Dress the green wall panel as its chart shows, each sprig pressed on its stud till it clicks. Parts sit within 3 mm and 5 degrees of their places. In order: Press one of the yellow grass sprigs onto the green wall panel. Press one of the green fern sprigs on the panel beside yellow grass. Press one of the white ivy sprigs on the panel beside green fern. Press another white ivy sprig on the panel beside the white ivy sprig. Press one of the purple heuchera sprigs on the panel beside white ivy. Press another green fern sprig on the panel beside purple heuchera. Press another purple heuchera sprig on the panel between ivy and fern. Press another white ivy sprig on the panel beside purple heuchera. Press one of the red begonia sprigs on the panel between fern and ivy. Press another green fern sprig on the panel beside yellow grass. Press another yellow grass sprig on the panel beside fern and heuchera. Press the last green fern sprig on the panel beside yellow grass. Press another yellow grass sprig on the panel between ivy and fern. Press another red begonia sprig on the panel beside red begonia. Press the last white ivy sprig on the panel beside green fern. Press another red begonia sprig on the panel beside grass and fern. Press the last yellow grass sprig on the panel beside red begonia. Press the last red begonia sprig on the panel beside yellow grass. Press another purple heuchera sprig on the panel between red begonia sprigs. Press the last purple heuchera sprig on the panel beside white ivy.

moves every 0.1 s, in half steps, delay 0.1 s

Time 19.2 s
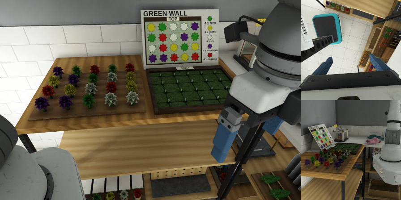C539 R539560297499600500589501547110e456461292

hold
B501500495
B505500483
B509500465
R499500501 B512500446
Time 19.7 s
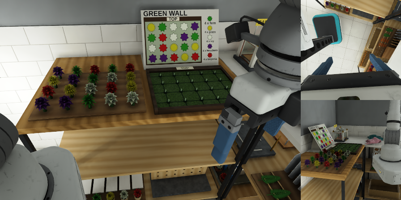C539 R539560296499600500590501544110e456461293

B515500430
R500500497 B518500414
R501500501 B519501406
R500500500 B518503405
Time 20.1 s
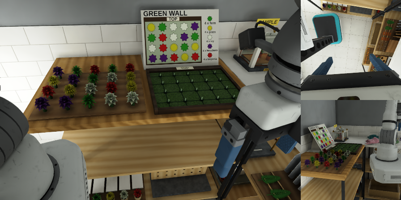C539 R539560289499600500595501532110e456461296

B517503403
B515503408
B510505421
B506506440
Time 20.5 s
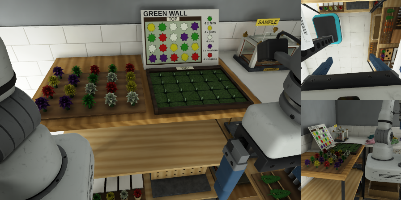C539 R537560278499600500599501516110e457461299

hold
R505502507
hold
hold
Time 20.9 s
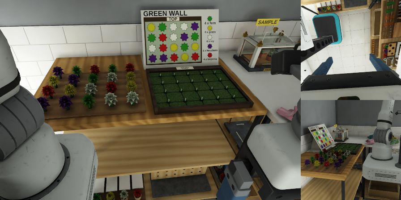C539 R536560272499600500600501509110e457461299

R501500503
hold
hold
hold
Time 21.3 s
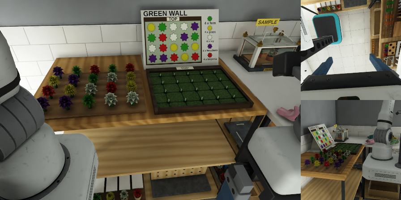C539 R536560271499600500600501508110e457461299

hold
hold
R492500521500502500460 B500500500
R485500546500506500460
R477498567500508500461
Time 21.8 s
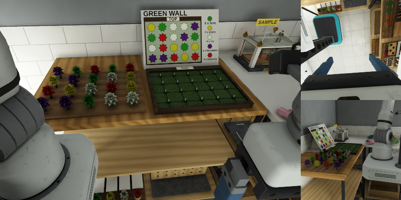C539 R535560274499600501600501507103e457461299

R474498576500510500500
R471500588500512500500
R467500597500514500500
R465500601502514501500
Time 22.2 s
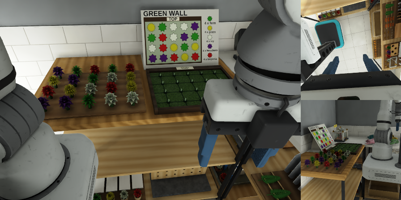C539 R528560294499600499600501497068e446459305

R465498601503512499500
R467498602503512499500
R466500603502514501500
R466500603502514501500
